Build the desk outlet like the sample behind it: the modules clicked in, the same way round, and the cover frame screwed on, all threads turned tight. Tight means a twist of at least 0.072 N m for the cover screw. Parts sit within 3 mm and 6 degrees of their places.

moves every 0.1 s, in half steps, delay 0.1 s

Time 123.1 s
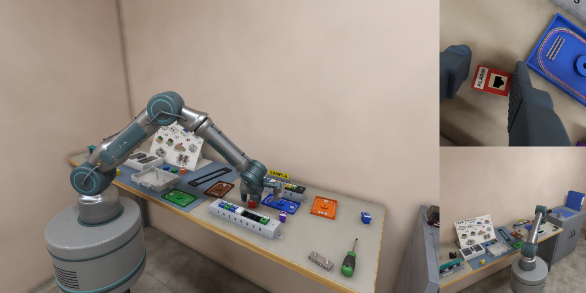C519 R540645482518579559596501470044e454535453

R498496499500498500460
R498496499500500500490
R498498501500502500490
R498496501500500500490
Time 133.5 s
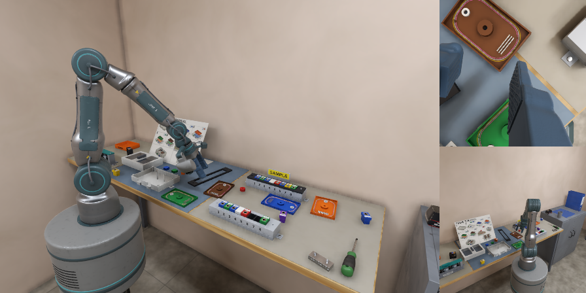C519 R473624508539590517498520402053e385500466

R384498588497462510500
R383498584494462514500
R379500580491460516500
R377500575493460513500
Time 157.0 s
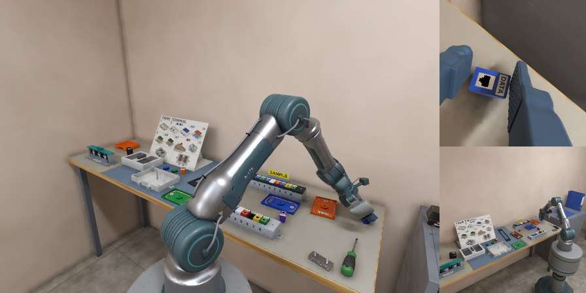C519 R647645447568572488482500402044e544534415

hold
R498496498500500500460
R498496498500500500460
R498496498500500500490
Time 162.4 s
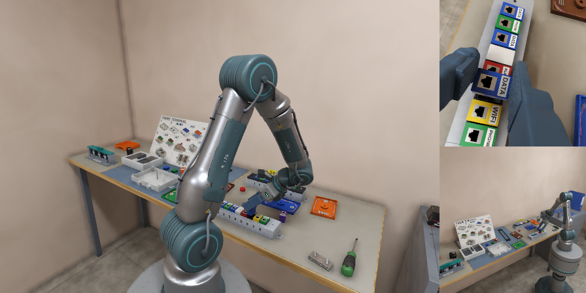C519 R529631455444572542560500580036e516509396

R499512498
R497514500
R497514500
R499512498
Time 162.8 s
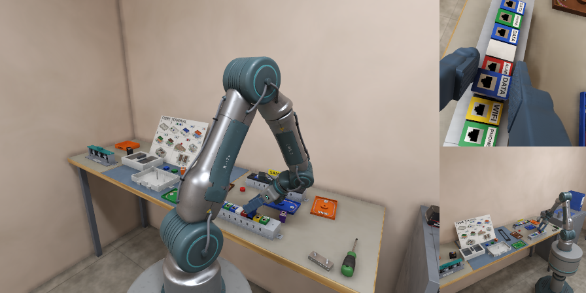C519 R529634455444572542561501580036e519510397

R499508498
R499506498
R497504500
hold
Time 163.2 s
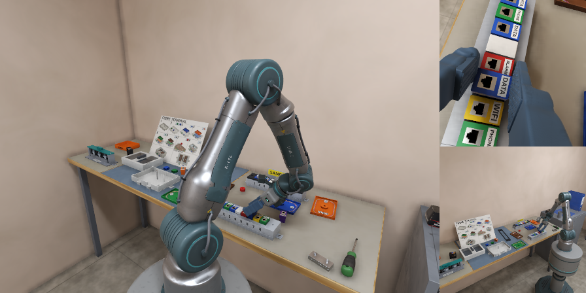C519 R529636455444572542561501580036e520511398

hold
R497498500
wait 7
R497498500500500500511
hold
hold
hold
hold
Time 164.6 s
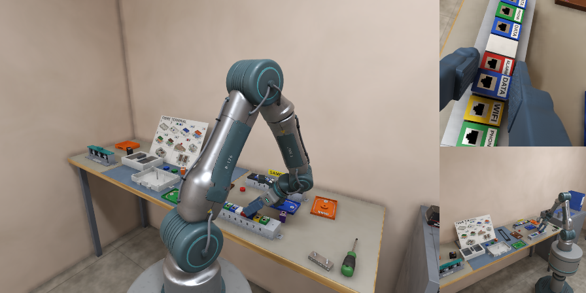C519 R529636455444572542561501580037e520511398

hold
hold
hold
R499494498
R500480500
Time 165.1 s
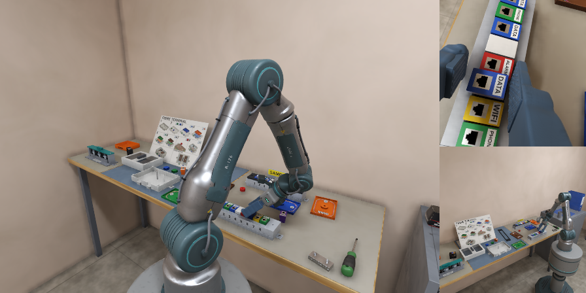C519 R529636455444572542561501580048e520511398

R500468500496500495504
R502472496482500476500
R504482489466500455500
R505494486456500443500
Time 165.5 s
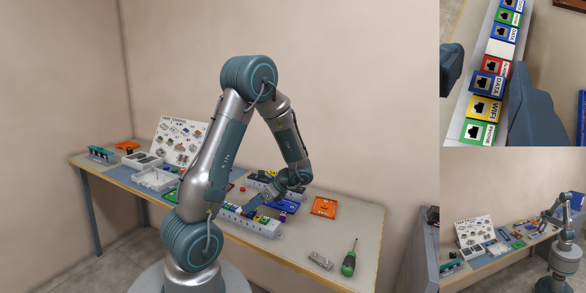C519 R530631454452580535561501580052e508506394

R507502487455500441500
R512508489457500440500
R509508486462502446500
R493506478476502465500
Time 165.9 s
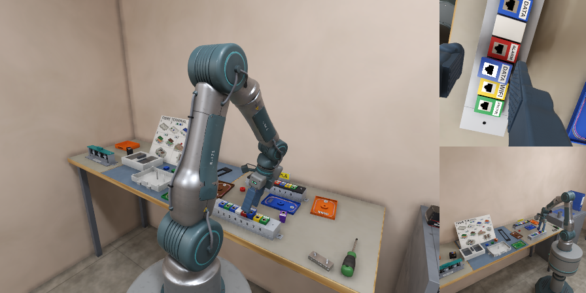C519 R532633452494600504561501580052e495503393

R481510469
R484518472
R492524486
R496526495
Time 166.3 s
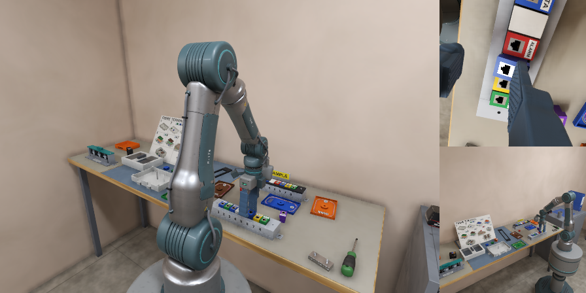C519 R530635448500600500561500579052e493502392

R496530495
R496524495
R495522494
R495520494
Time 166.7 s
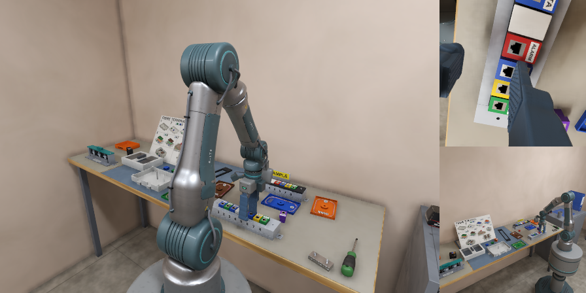C519 R530638448501600501561499579052e494503394

R494518492
R494518492
R494520492
R494522492
hold
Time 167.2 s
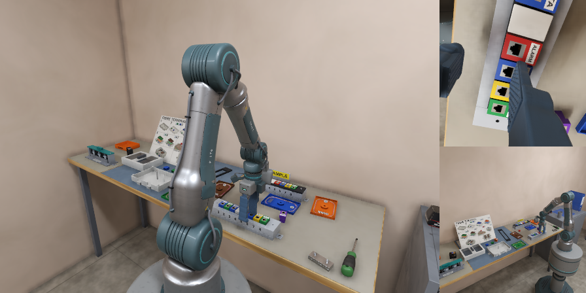C519 R530639448501600501561499579052e495503394

hold
R494500492
R494478492497498502517
R495452494498488501500
R498432497502478499500
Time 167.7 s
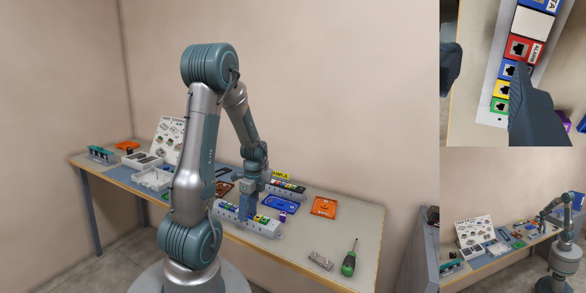C519 R529635447500600500558500581069e492502391

R500416500506464495500
R502404506509450492500
R503392521516436484500
R504390540525428476500
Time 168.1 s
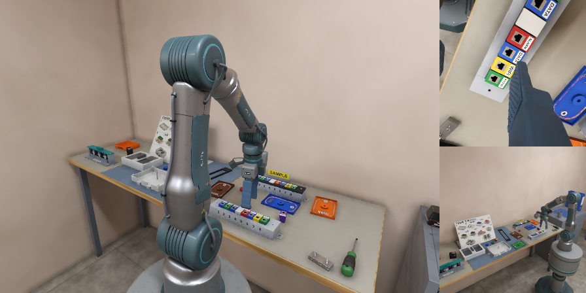C519 R530613450507599511521488597069e483500377

R507404558530424468500
R510422575534426460500
R510446590535426453500
R511462596533428451500
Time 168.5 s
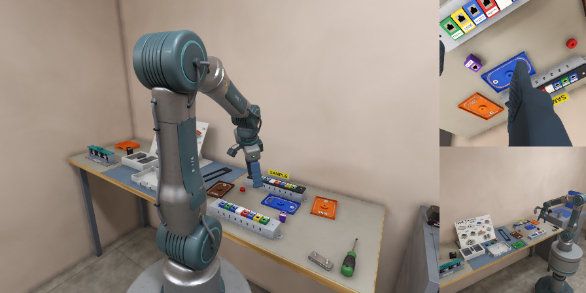C519 R532600464520591537471470591069e476500366

R509478598526426448500
R509488601517426447500
R504494603505424446500
R500496603495424449500
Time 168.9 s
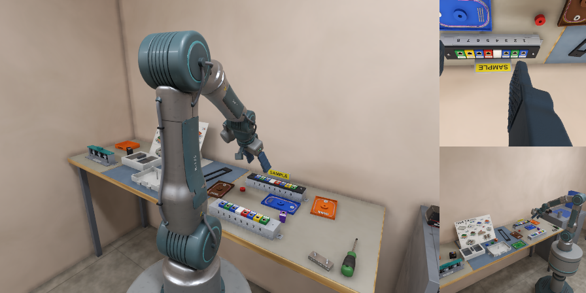C519 R533596485524577559420482557069e480500373

R491498600485424450500
R484500598482424450500
R474500597482422449500
R468500595483422450500
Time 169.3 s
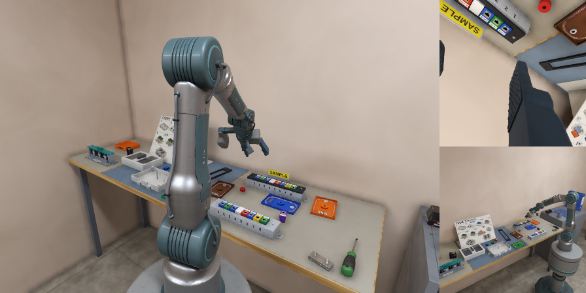C519 R531596505518577561402518507069e487501388

R458500593484422450500
R453498588486424450500
R444498584482424451500
R437500580480424453500
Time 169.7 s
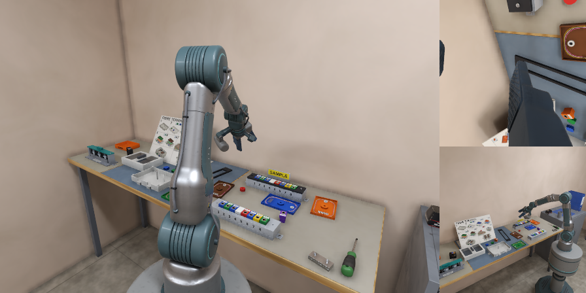C519 R522597524512579560426547453069e489505402

R432502577472422457500
R432504569463424463500
R430510564455426467500
R431520560452426473500
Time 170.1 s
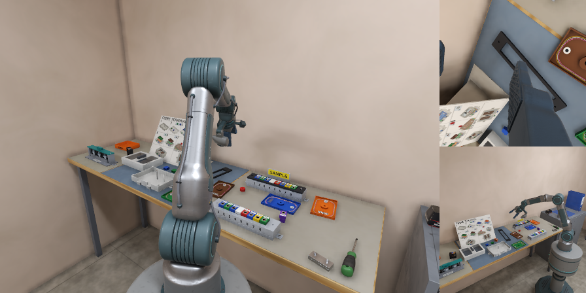C519 R506599541506592540484540410069e489512421

R437540556449426477500
R443556548448428483500
R455580537448428486500
R467596525453428490500
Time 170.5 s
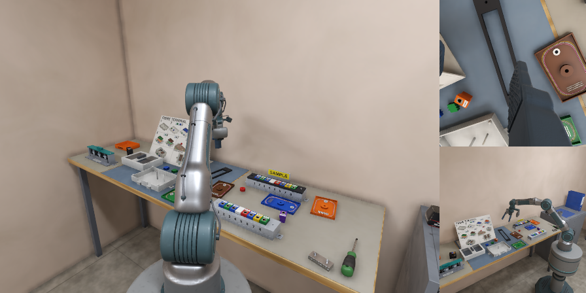C519 R496609550505599510531508405069e486534449

R482604511462436494500
R493598501474446499500
R499582497487462499500
R502564497496478499500
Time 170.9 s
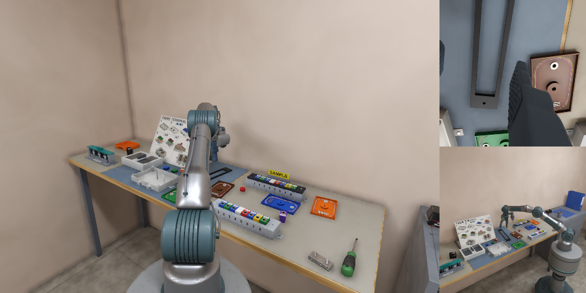C519 R493632552508599491566488426069e484554463

R501536496500490500500
hold
R501498499
hold
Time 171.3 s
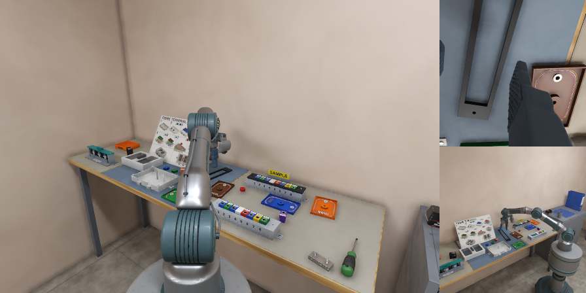C519 R493635552508599491568488428069e484555463

hold
R501496496
hold
R501500496
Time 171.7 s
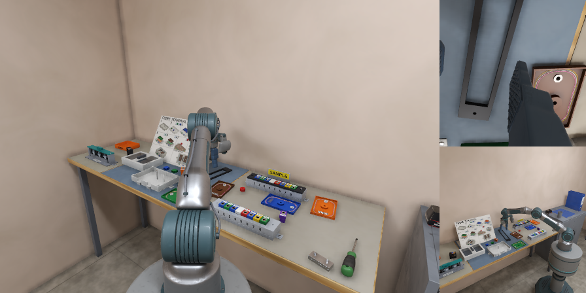C519 R493635552508599491568488428069e484555463

R503512494
R503522494500498500500
R504528496
R503534497
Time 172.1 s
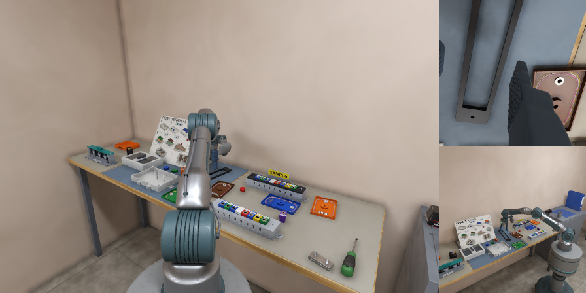C519 R493640551508599491569488428069e484555464

R501542496
R500544497
R500538497
R500530497
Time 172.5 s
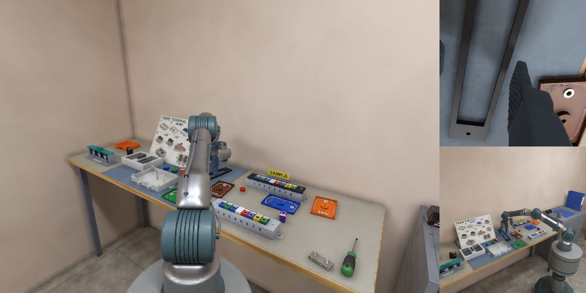C519 R493648551508599491569488428069e484558465

R501520499
R501512499
hold
R501498496
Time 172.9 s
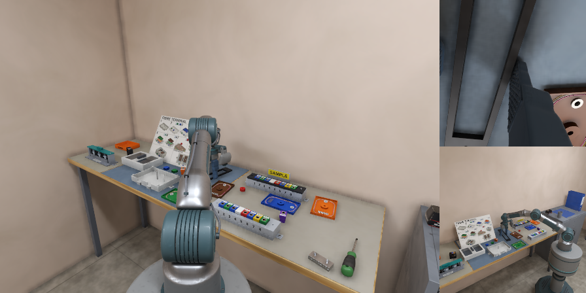C519 R493652552508599491569488428069e484560466

hold
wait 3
R501496496
hold
hold
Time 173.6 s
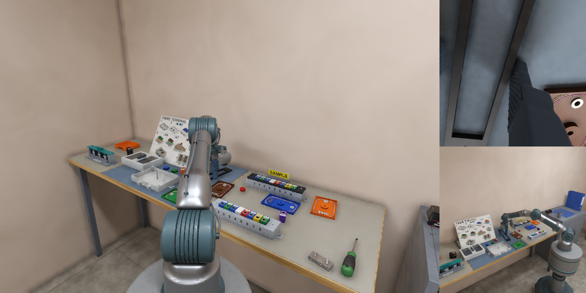C519 R494652551508599491569488428069e484559465

hold
R503498497
R503500497
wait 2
R501502496
hold
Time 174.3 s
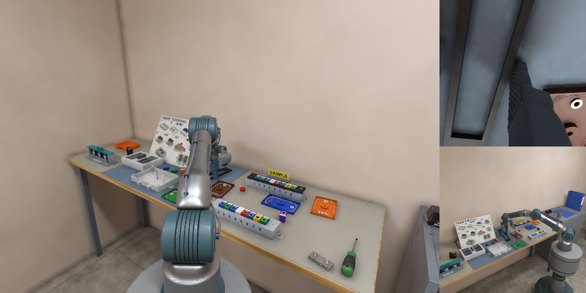C519 R494652551508599492569489428069e485559465

hold
R499498499499500499493
R497496500499500499460
R497494500499500499460
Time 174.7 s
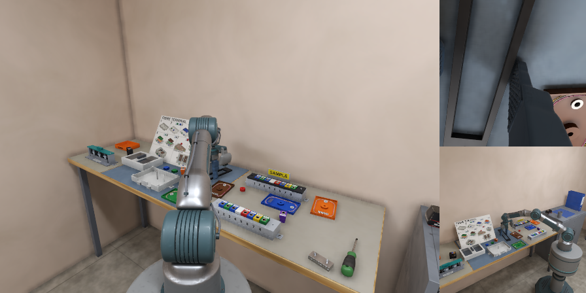C519 R493651552508599492569489428057e484560466

R501498496499500499460
R501498496499500499490
R501498496500500500490
R501498496500500500490
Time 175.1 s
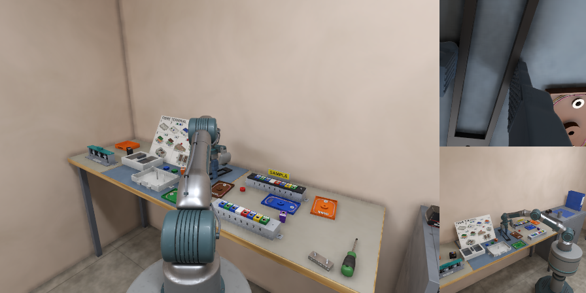C519 R493651552508599491569489428056e484560466

hold
hold
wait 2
R501474496
R501448496
